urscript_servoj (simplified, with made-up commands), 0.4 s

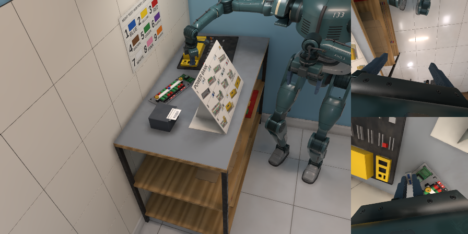R joints 55 84 -62 84 79 -89 34, 372 -589 108, -11 -14 -98, 55 82 -18, 15. L joints 86 26 -75 106 91 -104 79, 411 67 223, 0 0 -100, 0 100 0, 110. Torso joints 417. Base. Camera 1459 401 1044, -49 -55 -68, -66 74 -13
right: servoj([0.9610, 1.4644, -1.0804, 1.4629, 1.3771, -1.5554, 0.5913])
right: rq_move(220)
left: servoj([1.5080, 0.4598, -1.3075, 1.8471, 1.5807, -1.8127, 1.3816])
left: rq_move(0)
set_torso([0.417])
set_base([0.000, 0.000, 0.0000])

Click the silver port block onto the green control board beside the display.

right: servoj([0.9474, 1.3529, -1.0920, 1.2940, 1.4779, -1.4109, -0.0448])
right: rq_move(234)
set_base([0.000, 0.000, 0.0001])
